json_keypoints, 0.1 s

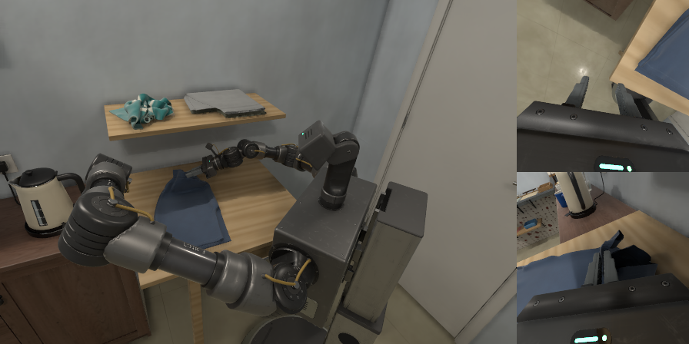R 693 -136 926, 70 61 -38, 65 -76 0, 6. L 561 324 949, 0 0 -100, -34 -94 0, 50. Base. Camera -48 624 1623, 39 -74 -54, -86 -50 7
{"right": {"points": [608.8, -208.5, 972.5, 684.0, -126.0, 926.5, 701.0, -145.7, 926.4]}, "left": {"points": [560.7, 324.3, 1069.0, 549.2, 291.5, 948.9, 572.7, 357.3, 949.0]}, "base": [0.0, 0.0, 0.000]}

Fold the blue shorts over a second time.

{"right": {"points": [577.3, -189.1, 988.0, 653.1, -105.5, 944.9, 671.1, -126.3, 945.0]}, "left": {"points": [560.2, 324.4, 1069.1, 548.7, 291.5, 949.0, 572.3, 357.3, 949.2]}}
